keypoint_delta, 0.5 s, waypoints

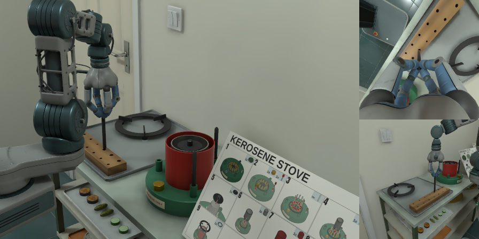R -245 577 1384, 0 100 0, 86 0 51, 6, tips 0 -12 157, 12 0 157, 0 13 157, -13 0 157. Camera 752, 1 40 92, 100 -2 0

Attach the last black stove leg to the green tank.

R574458434505501503495501496t500513493i480500488m500480488r519500488
